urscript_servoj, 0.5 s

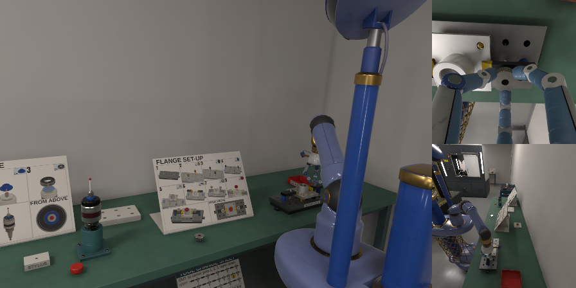R joints 31 54 -24 58 20 70 66, 511 -406 111, 0 -1 -100, -46 -89 1, 28, tips 0 -19 145, 20 11 146, -19 14 145. Torso joints 586. Base. Camera -517 850 641, 82 -53 -23, -53 -85 5
servoj([0.5351, 0.9481, -0.4139, 1.0190, 0.3518, 1.2273, 1.1476])
rq_move(205)
set_thumb([0.000, -0.019, 0.145])
set_index([0.020, 0.011, 0.146])
set_middle([-0.019, 0.014, 0.145])
set_torso([0.586])
set_base([0.000, 0.000, 0.0000])

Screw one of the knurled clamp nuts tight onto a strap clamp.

servoj([0.4690, 1.0007, -0.5951, 0.9917, 0.5203, 1.2840, 2.0933])
rq_move(232)
set_thumb([0.001, 0.010, 0.128])
set_index([-0.019, -0.008, 0.117])
set_middle([0.016, -0.012, 0.115])
